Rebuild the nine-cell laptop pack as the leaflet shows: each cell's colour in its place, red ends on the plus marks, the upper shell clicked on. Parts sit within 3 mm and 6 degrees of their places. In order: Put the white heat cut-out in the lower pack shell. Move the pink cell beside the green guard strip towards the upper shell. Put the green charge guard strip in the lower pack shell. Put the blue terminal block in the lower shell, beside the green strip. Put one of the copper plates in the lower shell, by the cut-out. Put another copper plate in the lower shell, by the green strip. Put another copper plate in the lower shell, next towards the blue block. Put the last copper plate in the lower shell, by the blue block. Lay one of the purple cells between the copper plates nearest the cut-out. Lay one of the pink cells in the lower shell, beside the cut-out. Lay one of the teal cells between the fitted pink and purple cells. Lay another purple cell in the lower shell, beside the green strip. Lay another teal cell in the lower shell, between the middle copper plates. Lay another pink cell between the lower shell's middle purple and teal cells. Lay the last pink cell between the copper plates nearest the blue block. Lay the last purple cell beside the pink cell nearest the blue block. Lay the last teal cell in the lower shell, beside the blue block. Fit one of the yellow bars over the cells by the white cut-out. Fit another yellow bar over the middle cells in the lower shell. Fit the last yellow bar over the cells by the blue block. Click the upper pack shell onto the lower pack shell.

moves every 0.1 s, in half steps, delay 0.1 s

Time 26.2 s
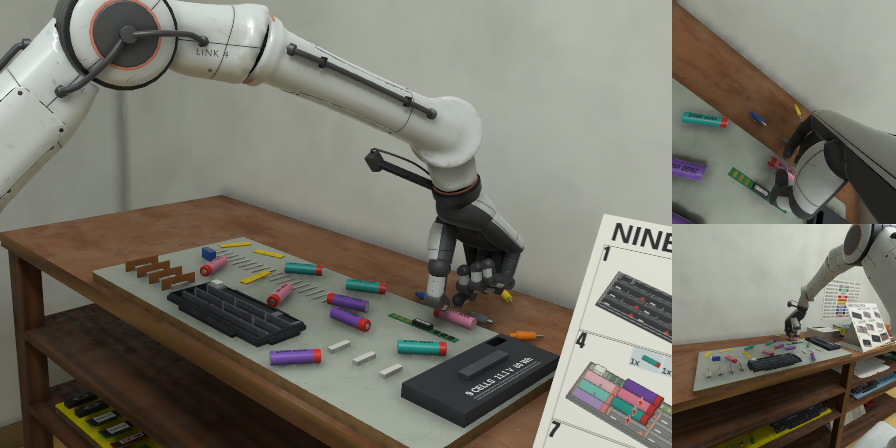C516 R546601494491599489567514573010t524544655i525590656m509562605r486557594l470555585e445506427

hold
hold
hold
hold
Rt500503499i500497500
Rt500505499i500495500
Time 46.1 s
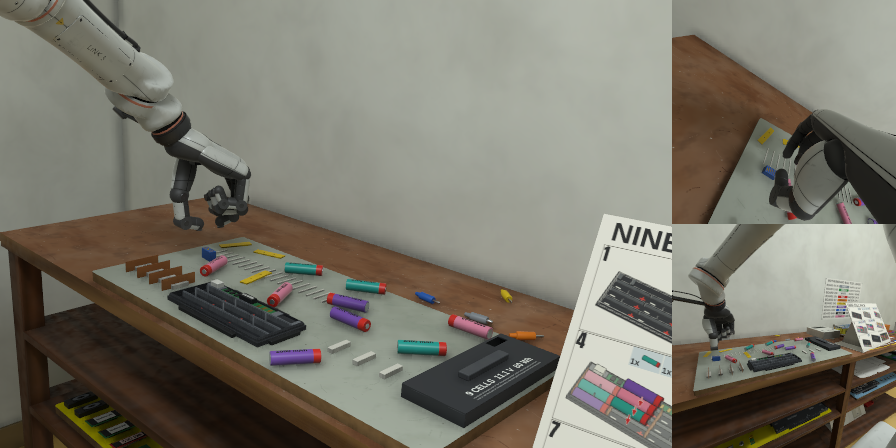C516 R448591553500600501580499560010t525544655i525589657m509562605r486557594l470555585e400490435

R500536496
R501544497
R501536497
R500528496
R500518496
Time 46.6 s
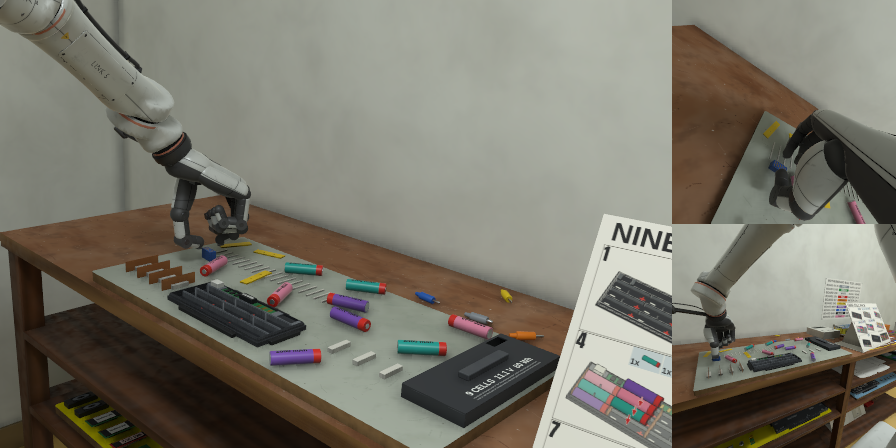C516 R448601553500600500580500560010t525544655i525589657m509562605r486557594l470555585e401492438

R501506497
R501500497
hold
R499498498
Rt500503500i500497500
Rt500505500i500495500
Ri500495500
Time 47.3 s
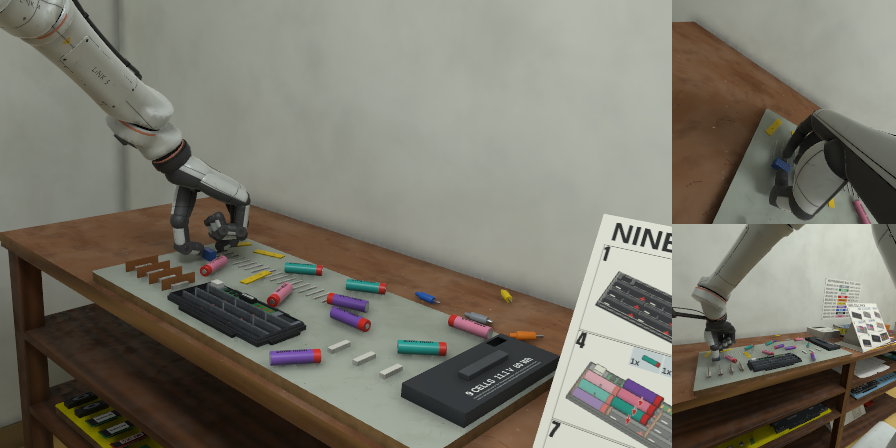C516 R448603553500600501580499560009t525545655i525589657m509562605r486557594l470555585e401492439

Rt500503500i501495500
Rt500502500i501495500
Rt500503500i501495500
Rt500503500i500495500
Rt500499500i500499500
